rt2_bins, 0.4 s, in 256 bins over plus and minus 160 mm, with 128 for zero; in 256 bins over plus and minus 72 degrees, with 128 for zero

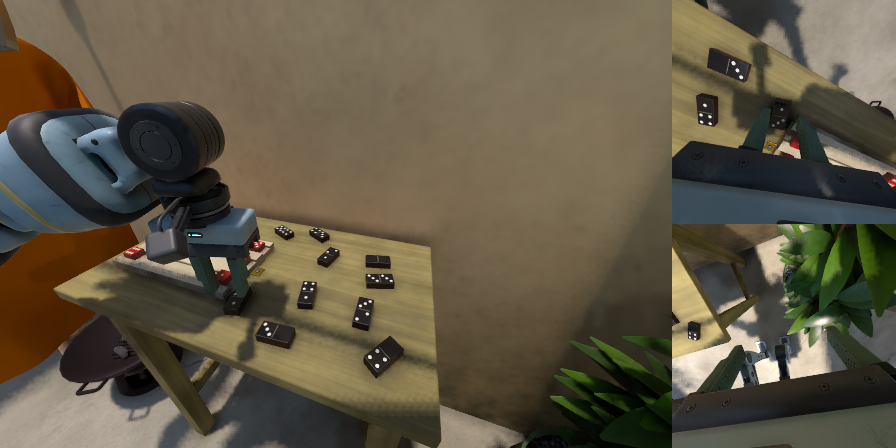R 484 -209 174, 0 0 -100, 0 -100 0, 110. L 477 279 49, 0 1 -100, -32 95 1, 36. Base. Camera 313 34 297, 80 33 -50, 38 -92 0

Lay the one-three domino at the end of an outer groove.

0 128 128 128 128 128 128 0 127 126 126 127 128 126 172 128 128 128
